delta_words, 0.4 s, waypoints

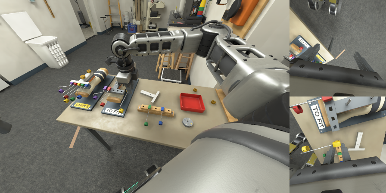R -71 329 353, 3 100 7, 22 -7 97, 22. L -345 189 58, 0 100 0, -86 0 -51, 110. Base. Head -31 47. Camera 1284, 0 73 68, 100 0 0

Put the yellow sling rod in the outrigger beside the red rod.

R left 86 up 4 away 23 tipaway 1 close 12 L right 0 tipaway 0 B500500500
